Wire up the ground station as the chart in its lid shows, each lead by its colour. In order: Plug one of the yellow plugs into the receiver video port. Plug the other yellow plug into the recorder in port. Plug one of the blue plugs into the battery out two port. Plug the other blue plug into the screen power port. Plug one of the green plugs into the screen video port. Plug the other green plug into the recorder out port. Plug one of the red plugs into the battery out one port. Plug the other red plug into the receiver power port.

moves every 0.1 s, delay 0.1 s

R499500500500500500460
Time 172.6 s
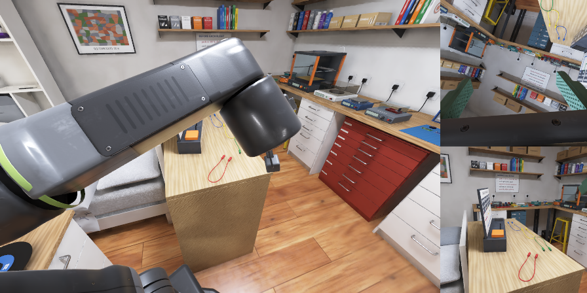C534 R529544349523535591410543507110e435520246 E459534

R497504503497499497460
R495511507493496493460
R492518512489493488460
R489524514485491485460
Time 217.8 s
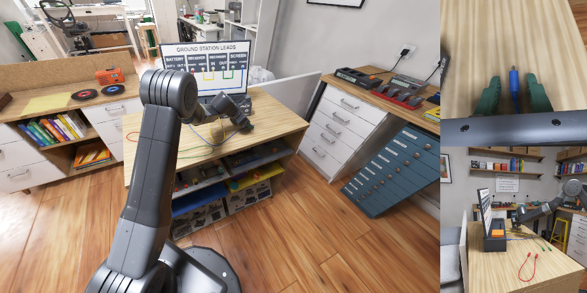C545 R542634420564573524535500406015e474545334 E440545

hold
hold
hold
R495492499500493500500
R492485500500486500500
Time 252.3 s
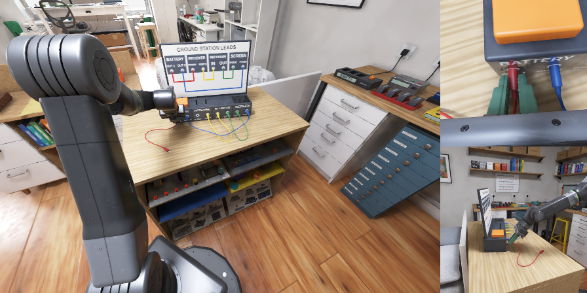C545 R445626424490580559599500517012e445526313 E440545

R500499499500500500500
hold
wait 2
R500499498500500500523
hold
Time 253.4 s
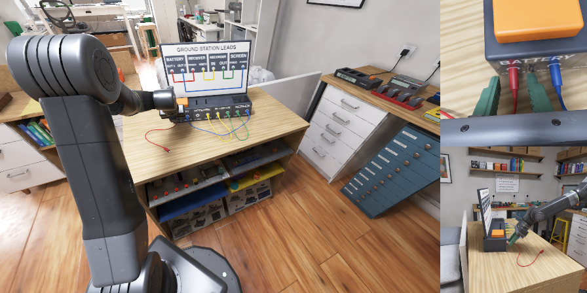C545 R445626424490580559599500517035e445526314 E440545

R501486493500506500500
R502480488500512500500
R502481484499518500500
R500485483499523500500
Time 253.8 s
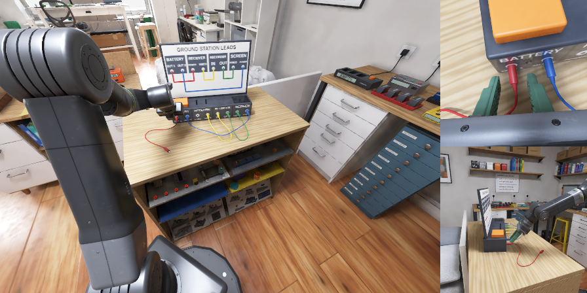C545 R445620420500581559600500500035e443523308 E440545

R498492484500527500500
R497499484500529500500
R497502484500529500500
R497502484499529501500
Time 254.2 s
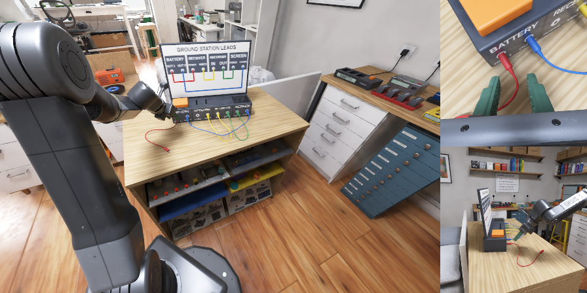C545 R444618413524581553592500460035e439522305 E440545

R496501483499529501500
R495501482500529501500
R495502482500529500500
R496502482499529500500
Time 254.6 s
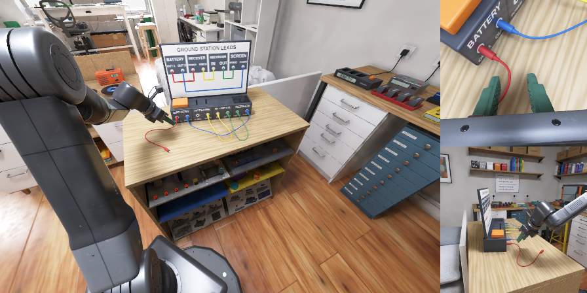C545 R443619406543582538566500425035e433524307 E440545

R495502482499528501500
R494501481500528501500
R494501480500529501500
R494501481499529501500
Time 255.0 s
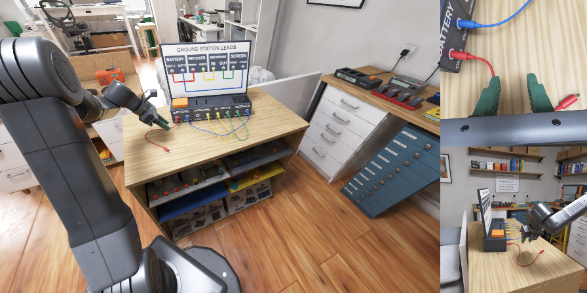C545 R441620399553582519534500406035e430526310 E440545

R493501481499529501500
R492502480500529501500
R492502480500528501500
R492501481500528501500
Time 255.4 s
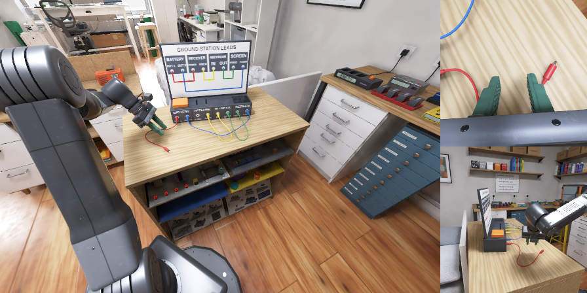C545 R437621390555583492485500401035e426531315 E440545

R492501482500529501500
R492501483500527501500
R493501485500522501500
R495500489500516501500
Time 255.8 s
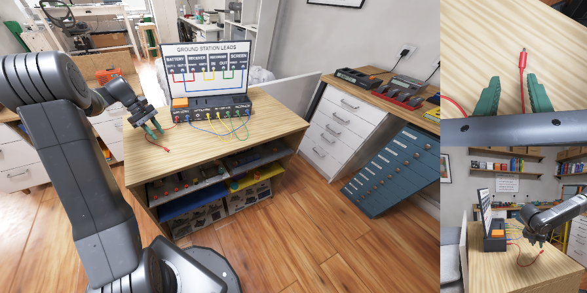C545 R433622383546584472449500414035e425533318 E440545

R498500494500508500500
hold
hold
R500499499
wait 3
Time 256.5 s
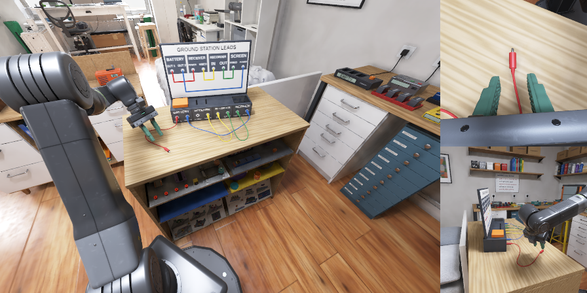C545 R433622382544584469443500418035e425534319 E440545

R501499499
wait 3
R505506496
R510513492500501501500
R513517490500502501500
R513518489501502500500
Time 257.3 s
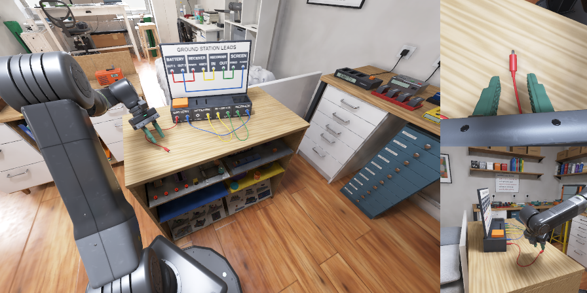C545 R436626380543584468442499419035e427533319 E440545

R511517490
R509514492
R507510495
R505507496
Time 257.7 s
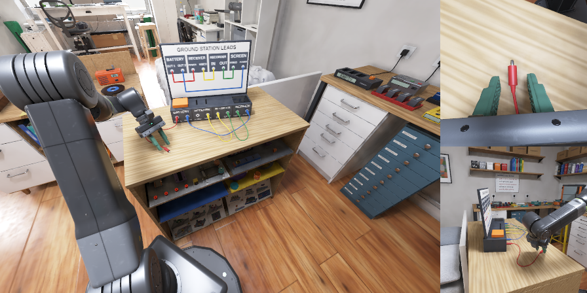C545 R440633377543584468441500419035e428533320 E440545

hold
R501501498
hold
hold
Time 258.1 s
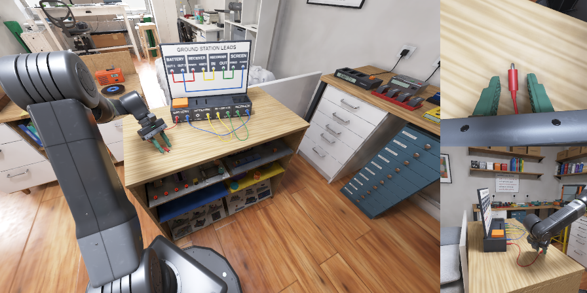C545 R441635376543584468441500419035e428533320 E440545

R500499499500501500466
hold
hold
hold
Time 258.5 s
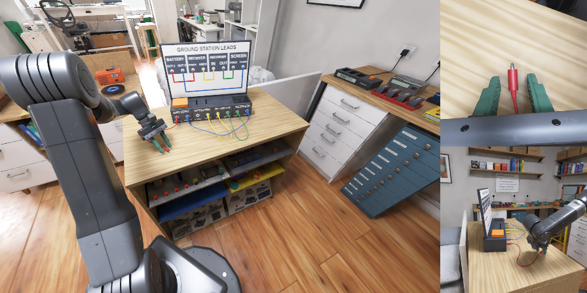C545 R441635376543584468440500420018e428534320 E440545

hold
hold
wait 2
R499491503500495500500
R498483507500490500500
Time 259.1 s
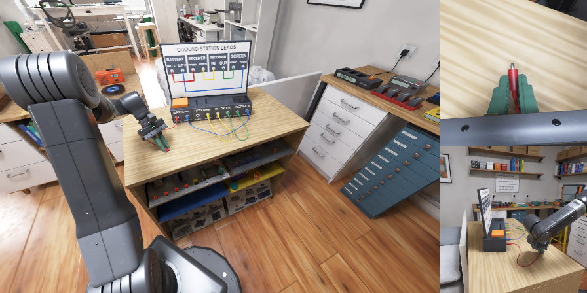C545 R441634377544584469442500418011e428533319 E440545

R502480511500483500500
R508481515500478500500
R514483517500474500500
R517486518500472500500
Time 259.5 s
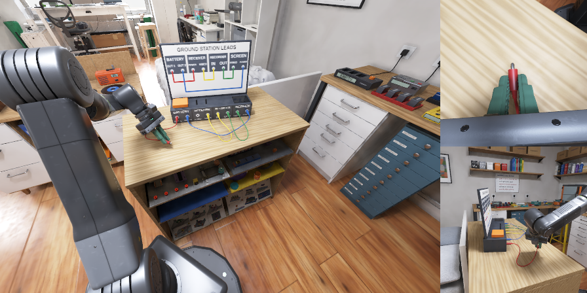C545 R444626384551584484470499405011e429530315 E440545

R518489518501471500500
R517491519501471500500
R517491518500471500500
R517493518500472500500
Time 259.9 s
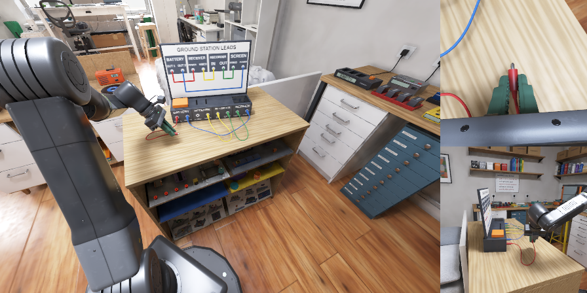C545 R451622392553584507514499401011e433526311 E440545

R516494518501472500500
R515496518501471500500
R515496518501471500500
R515497518500472500500
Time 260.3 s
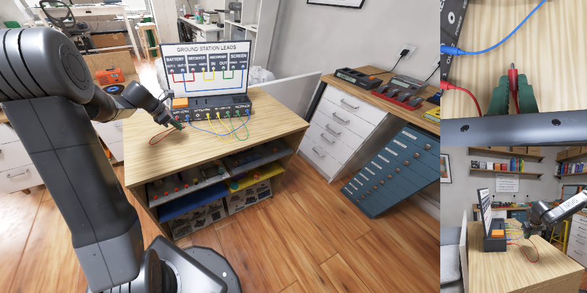C545 R458620401545584529554500416011e439523307 E440545

R515499517500472500500
R514500517500471500500
R513500517501471500500
R513501517501471500500
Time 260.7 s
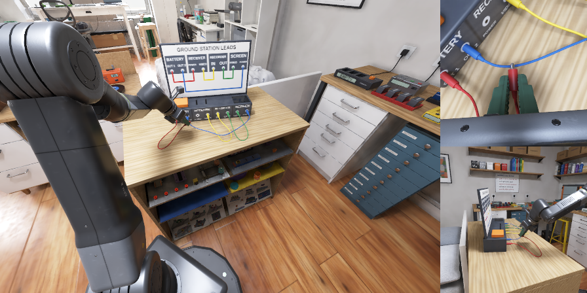C545 R463620408532585543581499442011e444522306 E440545

R513502516500471500500
R513503515500472500500
R513503515500472500500
R512504515500472500500
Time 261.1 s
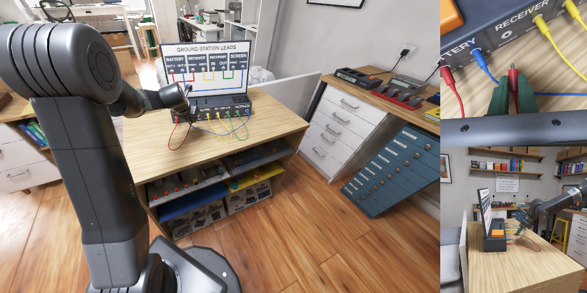C545 R469622416508584553599500485011e451523309 E440545

R509506516500475500500
R506507515500479500500
R503507513500487500500
R500506510500494500500
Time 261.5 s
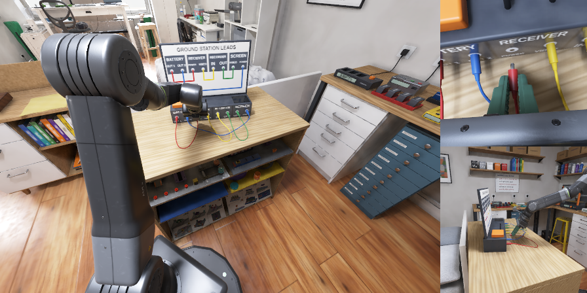C545 R472625423492584553599500515011e456527315 E440545

R499504505
hold
R500499499
hold
hold
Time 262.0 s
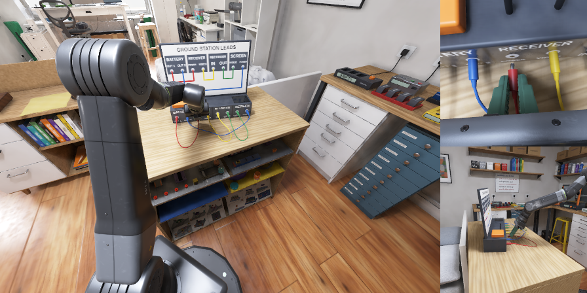C545 R472626425491585553599500517011e457528317 E440545

R499499501
R499499504
R499499505
R499499505
R499499504
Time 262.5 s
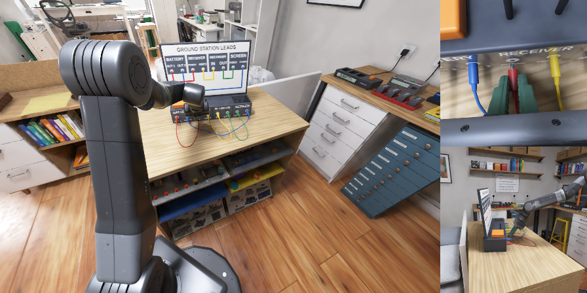C545 R472626427491585553599500517011e457529318 E440545

R499499504
R498499506501499500500
R498499507
R498499508
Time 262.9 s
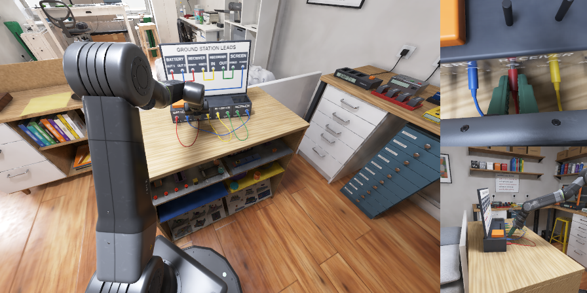C545 R472626428491585552599500517011e456530320 E440545

R498499509
R497499509
R498499506
hold
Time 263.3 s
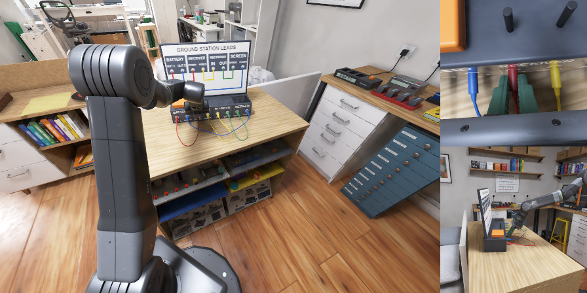C545 R471626430491585551598500517011e456531322 E440545

R498499506502500500500
hold
R498499504
R499499500
R499499498
R499498498
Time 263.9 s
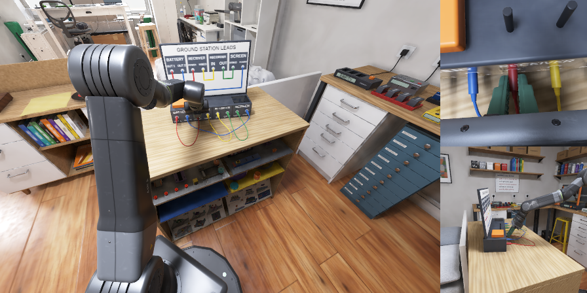C545 R472626430491585552598500517011e456530321 E440545

R499498498
hold
hold
R499498498500500500533
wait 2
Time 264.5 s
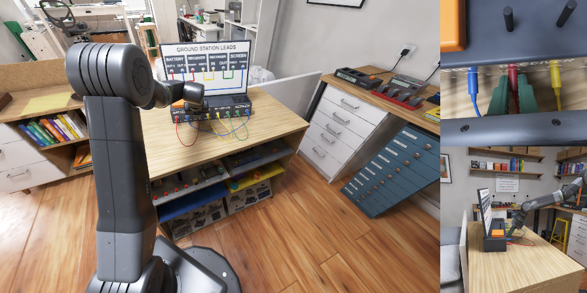C545 R472626429491585553599500517011e456530320 E440545

hold
hold
hold
R501497498
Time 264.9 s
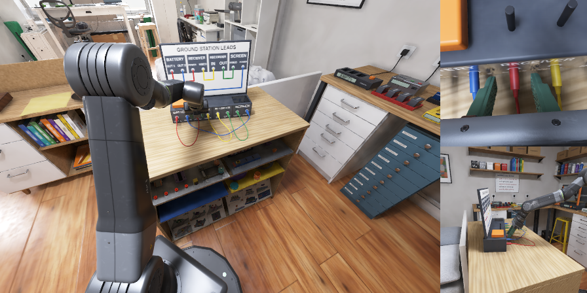C545 R471626429491585553599500517044e456530320 E440545

R501489495
R501481489
R502476482
R504474474
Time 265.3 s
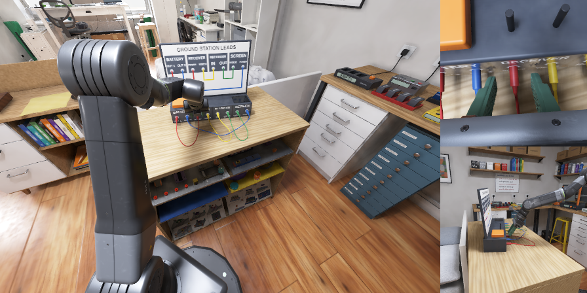C545 R472621426491585553598500517044e456526314 E440545

R506475467501500500500
R507478462
R507479460
R506481462
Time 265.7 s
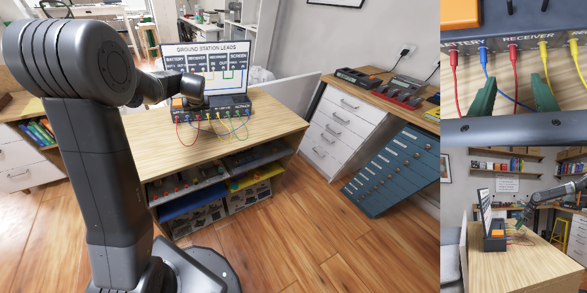C545 R475611412491584554599500517044e457518298 E440545

R504485469
R503491479
R501496490
hold
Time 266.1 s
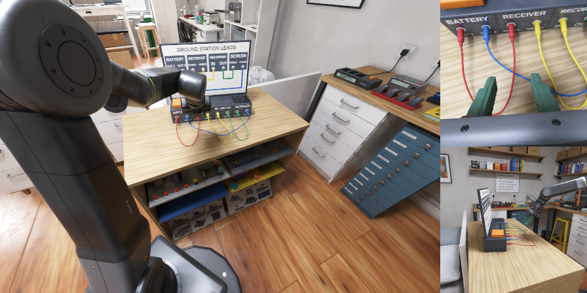C545 R477605400491584554598500517044e457514289 E440545

hold
hold
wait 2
R499499500
hold
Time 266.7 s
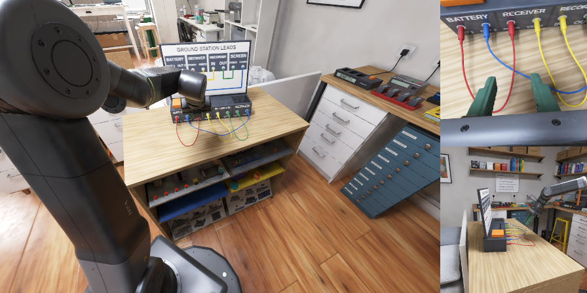C545 R477605400491584553598500517044e457514289 E440545

hold
hold
hold
hold
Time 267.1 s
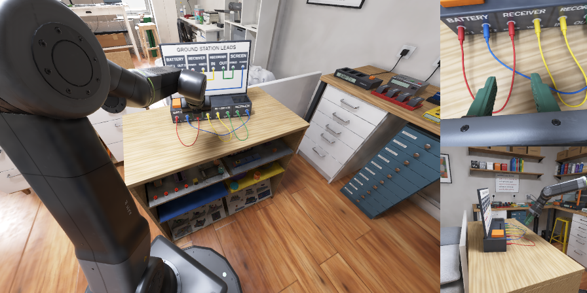C545 R477605400491584553598500517044e457514289 E440545

hold
hold
hold
hold
